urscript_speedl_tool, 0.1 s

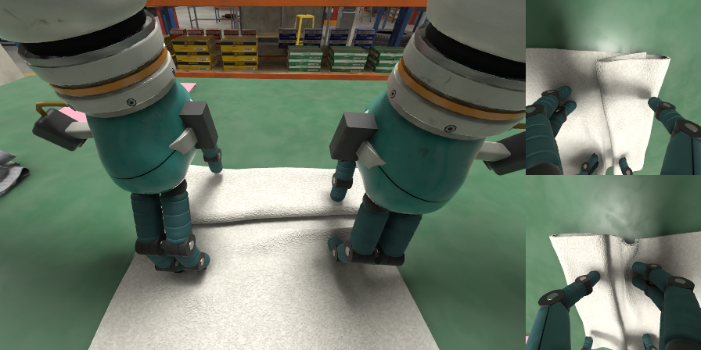R 92 190 140, -3 97 22, -6 22 -97, 44, tips 0 -27 146, 12 34 147, -12 34 146. L -69 186 151, 7 98 20, 8 -21 97, 105, tips 0 59 145, 12 -66 145, -12 -61 146. Base. Head 0 43. Camera 1037, 0 68 73, 100 0 0

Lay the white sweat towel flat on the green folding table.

speedl(in_tool([0.000, 0.000, -0.011, 0.00, 0.00, 0.00]), a=5) # right
rq_move(165) # right
set_thumb([0.000, 0.000, 0.000]) # right
set_index([0.000, -0.014, -0.006]) # right
set_middle([0.000, 0.000, 0.000]) # right
speedl(in_tool([0.002, 0.004, -0.013, 0.00, 0.00, 0.00]), a=5) # left
rq_move(47) # left
set_thumb([0.000, 0.000, 0.000]) # left
set_index([0.000, 0.017, 0.004]) # left
set_middle([0.000, 0.011, 0.006]) # left
set_base([0.000, 0.000, 0.00])
set_head([0.00, 0.00])
